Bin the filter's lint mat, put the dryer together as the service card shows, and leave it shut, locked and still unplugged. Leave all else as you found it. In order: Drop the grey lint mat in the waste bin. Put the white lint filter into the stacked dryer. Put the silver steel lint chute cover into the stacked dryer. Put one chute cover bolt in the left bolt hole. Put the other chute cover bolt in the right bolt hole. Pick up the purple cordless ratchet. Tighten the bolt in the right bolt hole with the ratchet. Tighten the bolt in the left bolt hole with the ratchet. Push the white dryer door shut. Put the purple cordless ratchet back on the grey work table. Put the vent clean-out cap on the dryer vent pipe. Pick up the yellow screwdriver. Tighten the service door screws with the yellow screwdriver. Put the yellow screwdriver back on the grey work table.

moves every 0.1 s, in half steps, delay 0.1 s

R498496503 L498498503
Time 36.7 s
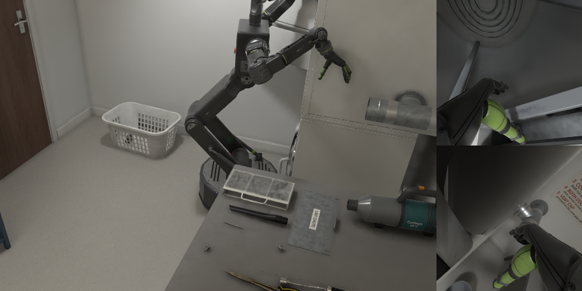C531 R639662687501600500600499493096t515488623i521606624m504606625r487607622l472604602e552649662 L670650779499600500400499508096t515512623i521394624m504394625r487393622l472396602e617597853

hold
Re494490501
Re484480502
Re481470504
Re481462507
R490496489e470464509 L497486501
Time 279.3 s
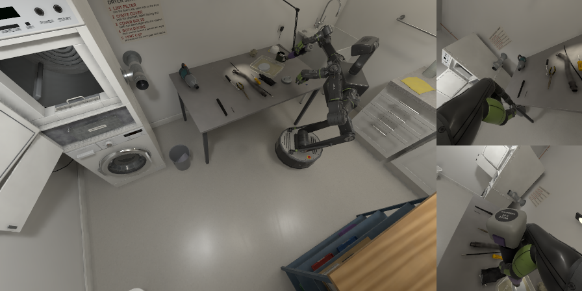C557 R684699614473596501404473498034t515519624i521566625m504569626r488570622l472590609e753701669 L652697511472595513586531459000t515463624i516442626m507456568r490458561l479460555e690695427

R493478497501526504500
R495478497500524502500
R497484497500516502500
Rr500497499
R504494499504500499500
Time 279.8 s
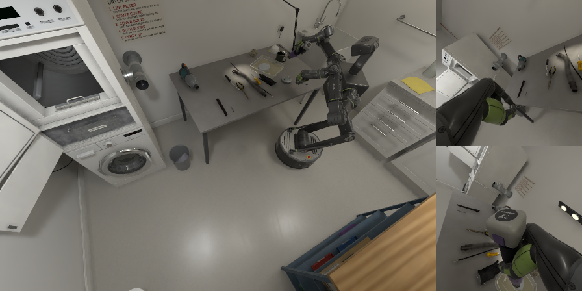C557 R682696614471596503405471515034t515518624i521566625m504568626r488569621l472590609e746698667 L652697511472595513586531459000t515463624i516442626m507456568r490458561l479460555e690695427

hold
R503492497
R503492497504500499500 B504504499
B511510497
B519517495
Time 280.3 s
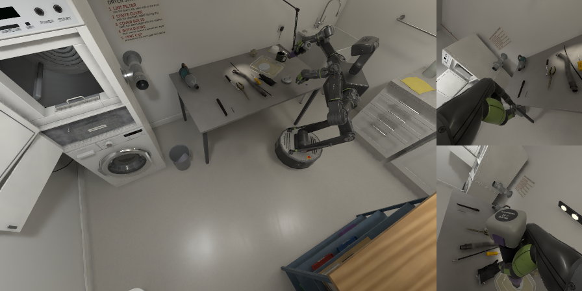C557 R681696614472596504405471515034t515518624i521566625m504568626r488570621l472590609e744698665 L651696511472595513585531459000t515463624i516442626m507456568r490458561l479460555e687695426

B526523494
B533530492
B539535491
B544539489
B547541489
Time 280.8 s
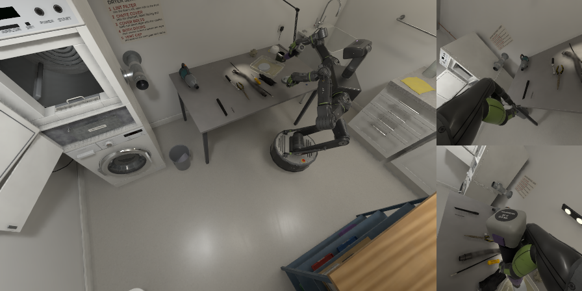C557 R661696602472596505406472518034t515519624i521566625m504568626r488570621l472590609e726697653 L628696501472595514584531456000t515463624i516442626m507456568r490458561l479460555e663696416

B549543488
B550545488
B551545487
B549544488
B546541489
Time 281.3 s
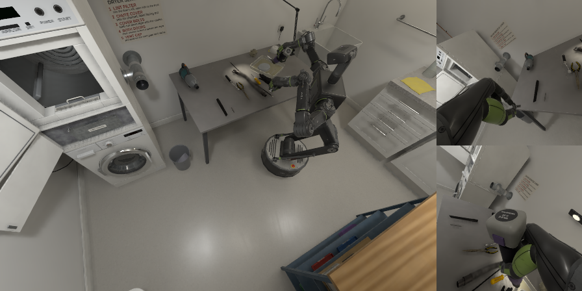C557 R632696589473596506407472522034t515519624i521566625m504568626r488570621l472590609e701698637 L595697489473595515582531452000t515463624i516442626m507456568r490458561l479460555e626695403

B543537489
B538533490
R507492503 B532528492
B525522494
B517516496
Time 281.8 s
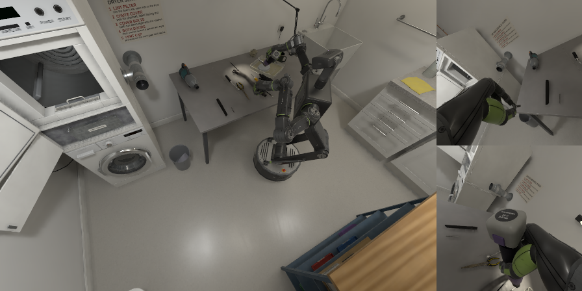C557 R612696580473596507407472525034t515519624i521566625m504569626r488570621l472590609e682697626 L571697482474595517581531449000t515463624i516442626m507456568r490458561l479460555e599695395

B509509498
hold
B501502499
Li501506498 B503506498
B505510497
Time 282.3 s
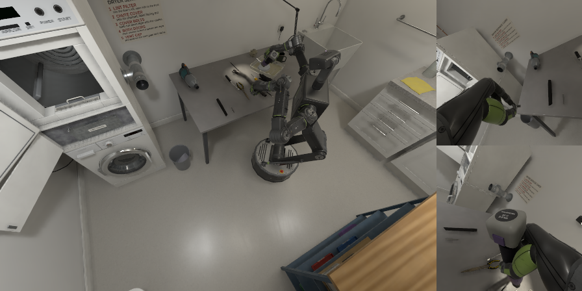C557 R611696580472596507408471526034t515519624i521566625m504568626r488570621l472590609e679697624 L569696481473595516580531449000t515463624i516442626m507456568r490458561l479460555e595695393

B507513496
B508516495
B510520494
B512523493
B513526491
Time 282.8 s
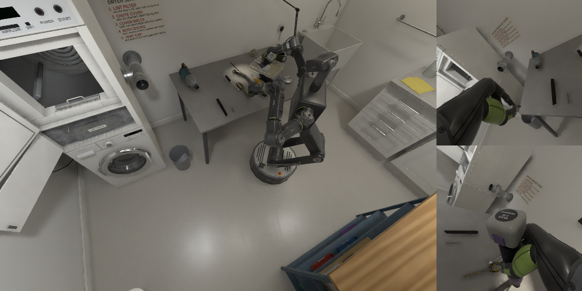C557 R604696573473596508408472528034t515519624i521566625m504568626r488570621l472590609e674697616 L560696476474595517579531447000t515464625i516442625m507456568r490458561l479460555e585695387

B515529490
B517532490
B518535489
B519538488
B521541487
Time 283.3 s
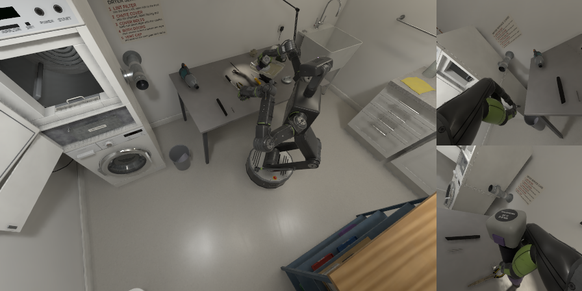C557 R592696562473596509409472531034t515519624i521566625m504568626r488570621l472590609e665697602 L545697467475595518577531444000t515464625i516442625m507456568r490458561l479460555e567695377

B523544486
B524546485
B525548485
B527550484
B528553483
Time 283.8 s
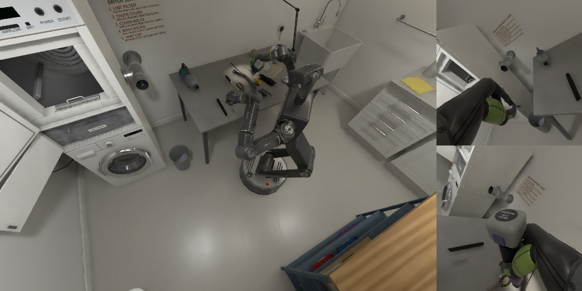C557 R576696547474596511411472536034t515519624i521566625m504568626r488570621l472590609e650697583 L523696454476595519574531440000t515464625i516442625m507456568r490458561l479460555e540695364

B529555482
B530557482
B531558481
B531560481
B532561480
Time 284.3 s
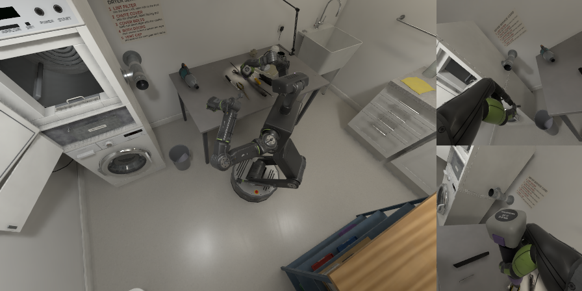C557 R554696530475596512414472543034t515519624i521566625m504568626r488570621l472590609e631697561 L495696441477595521569531435000t515464625i516442625m507456568r490458561l479460555e505695350

B533563480
B534564480
B534565479
B535566479
B535567479
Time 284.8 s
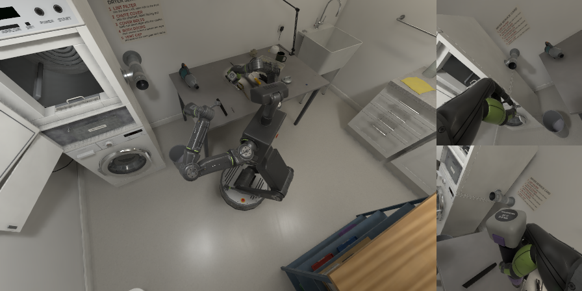C557 R529696513476596514418472549034t515519624i521566625m504568626r488570621l472590609e608697538 L463696429479595523564531430000t515464625i516442625m507456568r490458561l479460555e466695337

B535567478
B536567478
B536567478
B536567479
B536567479
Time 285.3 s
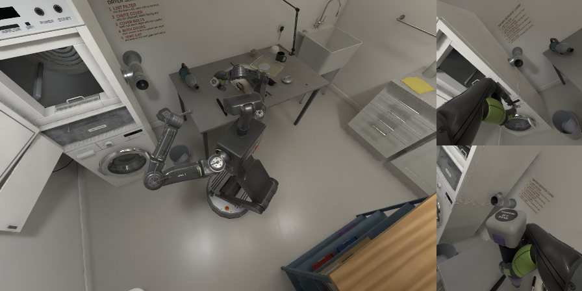C557 R501696497477596516422472556034t515519624i521566625m504568626r488570621l472590609e582697515 L428697419481595524558531425000t515464625i516442625m507456568r490458561l479460555e424695327

B535567478
B535566478
B535566479
B534565480
B533564480
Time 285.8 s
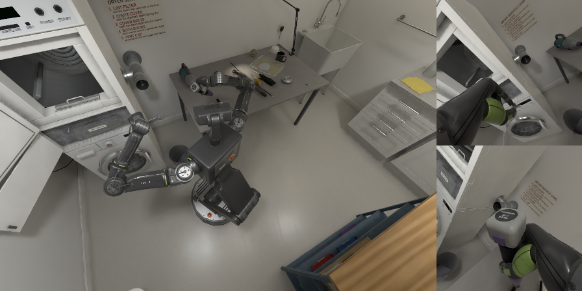C557 R472696484478596518427472562034t515519624i521566625m504568626r488570621l472590609e554697495 L393697412483595526552531420000t515464625i516442625m507456568r490458561l479460555e381695321

B533562480
B533561480
B532560480
B530558481
Rt497518496i499499500m500489495r501498500 B529556482
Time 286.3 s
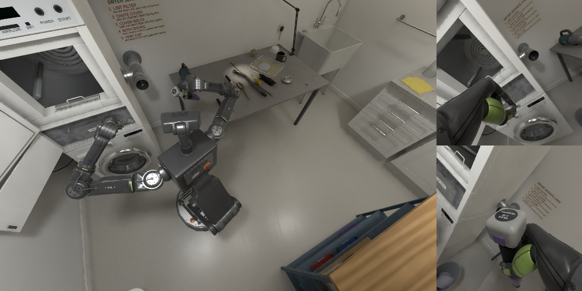C557 R445696474480596520432472567034t515519624i521566625m504568626r488570621l472590609e528697479 L361697408485595527546531416000t515464625i516442625m507456568r490458561l479460555e342695318

B529554483
B528553483
B526550484
B525548485
B524545486
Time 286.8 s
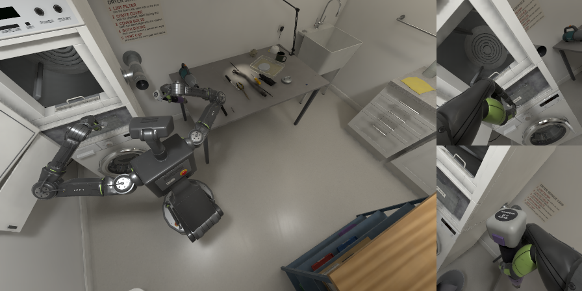C557 R421696467481596521436472571033t515519624i521566625m504568625r489570621l472590609e504697467 L333697406487595528540531414000t515464625i516442625m507456568r490458561l479460555e309695317

B522543486
B520540487
B519537488
B518534489
B516532490
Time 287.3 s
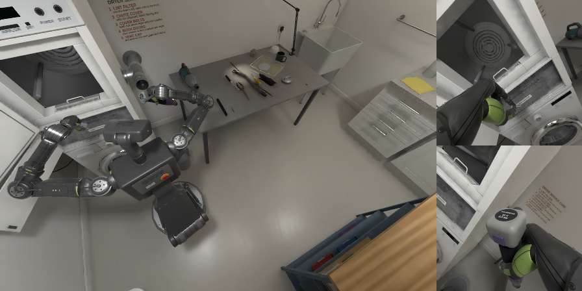C557 R403696462482596522439472574033t515519624i521566625m504568625r489570621l472590609e486697459 L312697406488595529536531412000t515464625i516442625m507456568r490458561l479460555e284695319

B515529491
B513525492
B511522493
B510519494
B508515495
